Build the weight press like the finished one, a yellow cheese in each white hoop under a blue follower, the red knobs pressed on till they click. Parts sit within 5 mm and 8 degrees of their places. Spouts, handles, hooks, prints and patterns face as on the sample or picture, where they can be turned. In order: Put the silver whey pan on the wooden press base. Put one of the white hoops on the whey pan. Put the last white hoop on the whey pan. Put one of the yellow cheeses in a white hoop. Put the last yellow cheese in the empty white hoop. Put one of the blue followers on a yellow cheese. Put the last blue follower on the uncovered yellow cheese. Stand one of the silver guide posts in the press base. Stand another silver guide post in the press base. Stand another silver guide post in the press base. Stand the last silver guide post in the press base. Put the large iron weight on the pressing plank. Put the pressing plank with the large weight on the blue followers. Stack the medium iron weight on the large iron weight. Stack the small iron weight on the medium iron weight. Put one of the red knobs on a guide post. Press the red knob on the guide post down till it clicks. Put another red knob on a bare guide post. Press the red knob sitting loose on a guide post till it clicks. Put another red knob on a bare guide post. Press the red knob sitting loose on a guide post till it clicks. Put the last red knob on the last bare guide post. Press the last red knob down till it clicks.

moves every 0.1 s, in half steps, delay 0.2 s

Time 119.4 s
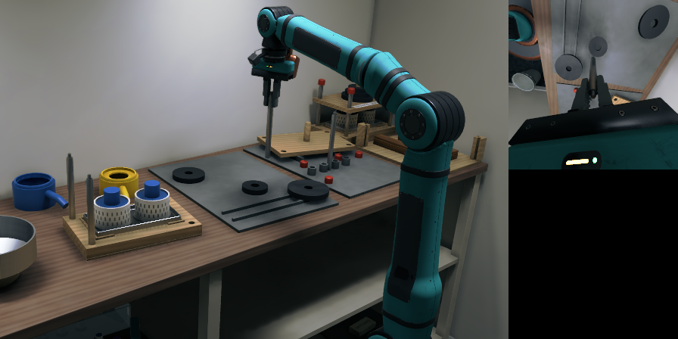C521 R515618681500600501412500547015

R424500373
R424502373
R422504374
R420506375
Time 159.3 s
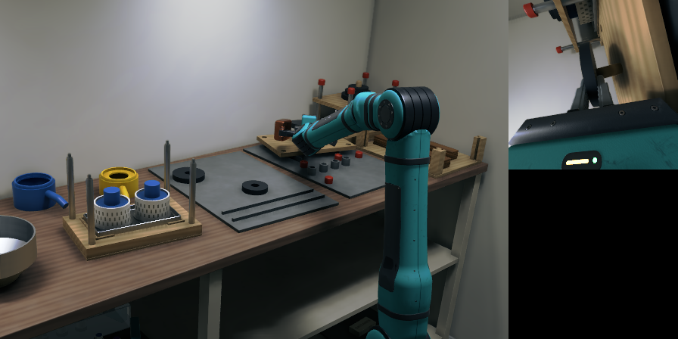C521 R556660779508512599499599488016

hold
hold
R500498500498500500500
R500502500488500501500
R500506500478500502500
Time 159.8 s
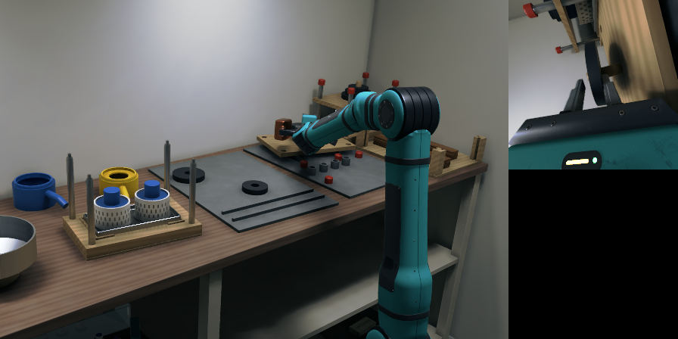C521 R556660779508513599499599487032

R500508500472500502500
R500510498468500502500
R500510496466500504500
R498510494464500504500
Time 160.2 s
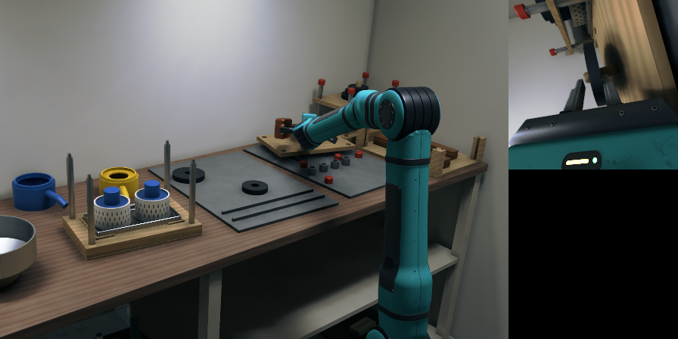C521 R556662779508525597498597475032

R497510492466500504500
R497510490466500503500
R497512486464498503500
R497512482462498503500
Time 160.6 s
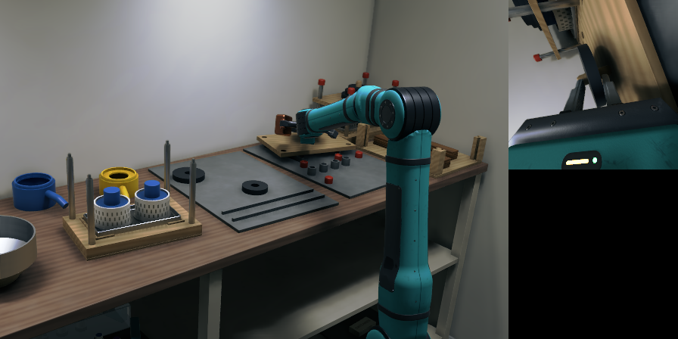C521 R556664779508542590496591458032

R496512478462498505500
R496512476462500505500
R496512476462500503500
R498510476462500503500
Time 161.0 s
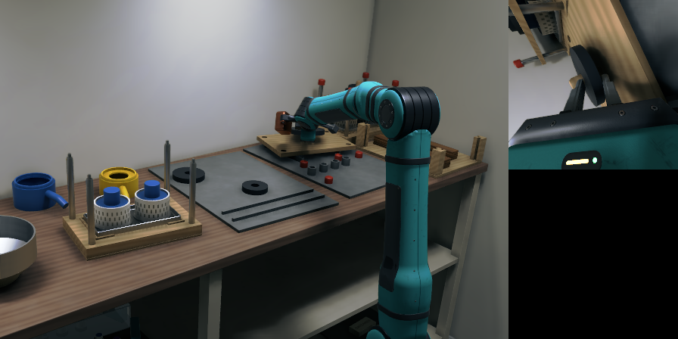C521 R556667777507559580495581441032

R498508480464498503500
R499508482466498503500
R497506482470500502500
R496502478470500502500
